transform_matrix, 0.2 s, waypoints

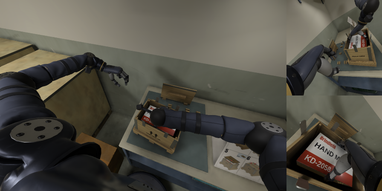R 448 111 162, 0 1 -100, 100 0 0, 96, tips 15 -19 120, 21 114 119, 4 114 121, -12 114 117, -28 106 101. L 490 399 285, 2 -38 -93, -52 79 -33, 33, tips 15 -23 124, 24 -71 125, 7 -71 125, -10 -40 66, -22 -39 60. Base. Camera 120 39 733, 58 33 -75, 49 -87 0
right matrix: 0.004 1.000 0.000 0.448 1.000 -0.004 0.012 0.111 0.012 0.000 -1.000 0.162; gripper: 0.096; thumb: 0.015 -0.019 0.120; index: 0.021 0.114 0.119; middle: 0.004 0.114 0.121; ring: -0.012 0.114 0.117; little: -0.028 0.106 0.101
left matrix: -0.853 -0.521 0.023 0.490 -0.491 0.786 -0.375 0.399 0.177 -0.331 -0.927 0.285; gripper: 0.033; thumb: 0.015 -0.023 0.124; index: 0.024 -0.071 0.125; middle: 0.007 -0.071 0.125; ring: -0.010 -0.040 0.066; little: -0.022 -0.039 0.060
base: 0.000 0.000 0.000

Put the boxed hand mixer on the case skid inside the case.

right matrix: 0.004 1.000 0.002 0.447 1.000 -0.004 0.011 0.111 0.011 0.002 -1.000 0.162; thumb: 0.013 0.004 0.124; index: 0.020 0.096 0.124; middle: 0.005 0.103 0.123; ring: -0.012 0.109 0.119; little: -0.028 0.107 0.099
left matrix: -0.853 -0.521 0.024 0.489 -0.491 0.787 -0.375 0.399 0.176 -0.332 -0.927 0.286; thumb: 0.015 -0.024 0.124; middle: 0.006 -0.071 0.125; ring: -0.010 -0.040 0.067; little: -0.021 -0.039 0.060
